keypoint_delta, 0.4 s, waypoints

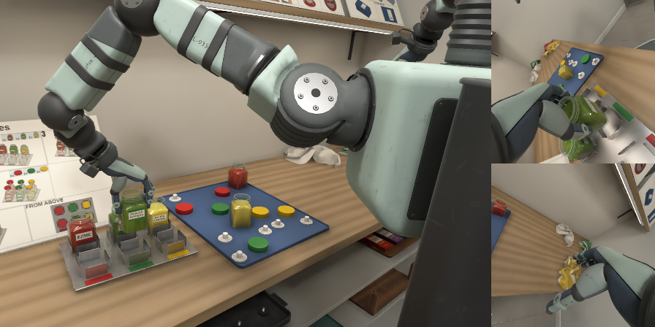R 397 89 907, 0 100 0, -4 0 100, 81, tips 13 -10 103, 18 89 104, 3 90 105, -11 90 102. L -219 350 674, 1 100 0, -81 1 -58, 48, tips 12 -9 105, 17 -69 106, 3 -69 105, -11 -70 102. Base. Camera 485, 2 33 94, 100 -7 0

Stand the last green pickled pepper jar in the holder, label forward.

R501500500500500501500500501 L501527500510500507487501491t501466491i500519497m501512497r500504500 B500500500
